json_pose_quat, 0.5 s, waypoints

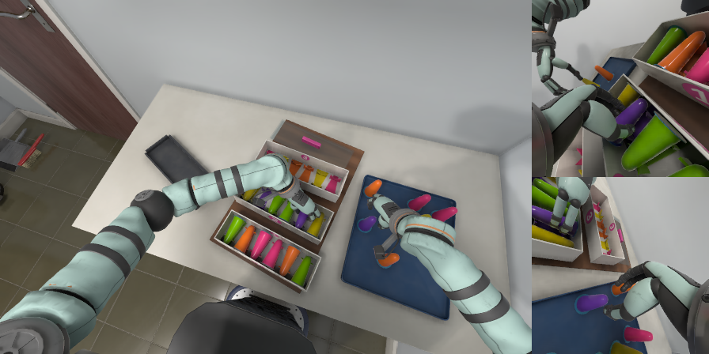R 489 -224 117, 6 -12 -99, 86 50 -1, 38, tips 13 14 104, 18 65 106, 3 64 105. L 456 -40 53, -1 -9 -100, 23 97 -9, 24, tips 13 -21 104, 18 -57 105, 3 -58 105. Base. Camera 237 -29 760, 39 17 -91, 31 -95 -5
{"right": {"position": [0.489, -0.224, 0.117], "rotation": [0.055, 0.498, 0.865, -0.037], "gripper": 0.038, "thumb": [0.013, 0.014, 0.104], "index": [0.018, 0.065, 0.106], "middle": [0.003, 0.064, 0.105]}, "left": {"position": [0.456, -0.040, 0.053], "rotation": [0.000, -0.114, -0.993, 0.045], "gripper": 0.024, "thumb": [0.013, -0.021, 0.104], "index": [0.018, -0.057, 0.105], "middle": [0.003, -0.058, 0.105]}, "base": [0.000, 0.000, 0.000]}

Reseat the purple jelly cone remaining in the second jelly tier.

{"right": {"position": [0.498, -0.171, 0.182], "rotation": [0.065, 0.506, 0.852, 0.119]}, "left": {"position": [0.481, -0.030, 0.159], "rotation": [0.061, -0.013, -0.997, 0.053], "gripper": 0.009, "thumb": [0.014, -0.033, 0.101], "index": [0.017, -0.050, 0.103], "middle": [0.004, -0.053, 0.104]}}
